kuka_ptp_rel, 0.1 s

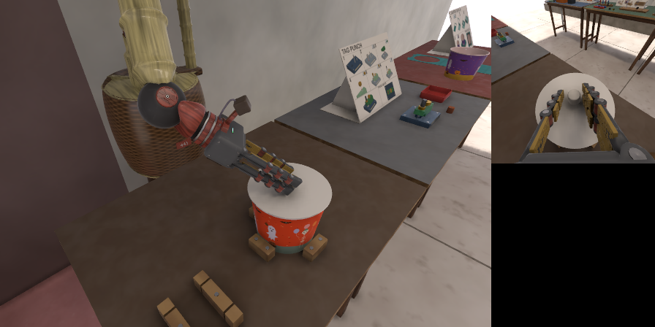R joints 19 16 52 73 78 51 50, 721 -9 173, 49 64 -59, 79 -62 -1, 40. Torso joints 243. Camera 1015 -343 528, -64 49 -59, 62 78 -2

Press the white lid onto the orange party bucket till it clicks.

; hold
